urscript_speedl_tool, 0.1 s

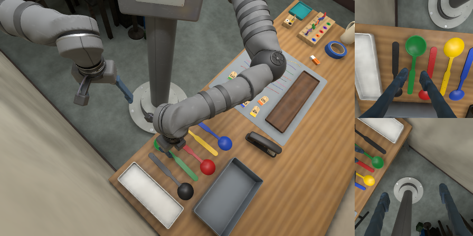R -171 559 295, 0 100 0, -100 0 -4, 124. L 51 703 165, 9 99 -8, 73 -1 68, 30. Camera 787, 9 92 38, 100 -9 0

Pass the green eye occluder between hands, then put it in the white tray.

speedl(in_tool([0.000, 0.000, 0.000, 0.00, 0.00, 0.00]), a=5) # right
rq_move(0) # right
speedl(in_tool([-0.002, -0.004, 0.013, 0.00, 0.00, 0.00]), a=5) # left
rq_move(193) # left
